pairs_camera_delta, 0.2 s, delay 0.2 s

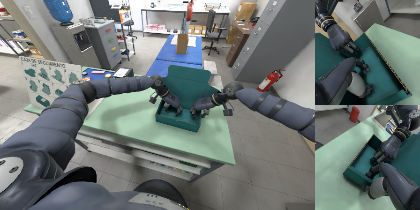R 228 67 608, 10 67 73, -95 -16 28, 7, tips 16 35 122, 22 57 123, 6 57 122, -10 43 55, -22 41 52. L 86 47 655, 0 65 76, -95 -23 20, 37, tips 15 -22 123, 23 -74 124, 6 -73 125, -10 -41 64, -22 -39 58. Base. Head 16 49. Camera 537, 0 -67 -75

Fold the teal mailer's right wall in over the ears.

R: position x=+4 y=+18 z=+20 rotation rx=-1.9 ry=+1.3 rz=-0.6 grip=-7 thumb thumb_x=+4 thumb_y=+34 thumb_z=-17 index index_x=-2 index_y=-13 index_z=-5 middle middle_x=-1 middle_y=-10 middle_z=-5 ring ring_x=+0 ring_y=-1 ring_z=+2 little little_x=+0 little_y=+0 little_z=+1 | L: position x=-5 y=+11 z=+15 rotation rx=-0.2 ry=-1.1 rz=+1.4 grip=+3 thumb thumb_x=+1 thumb_y=+2 thumb_z=+1 index index_x=+1 index_y=+0 index_z=+1 middle middle_x=+0 middle_y=+0 middle_z=+0 ring ring_x=+0 ring_y=+0 ring_z=+0 little little_x=+0 little_y=+0 little_z=+0 | base forward=+0 left=+0 turn_left=+0.0
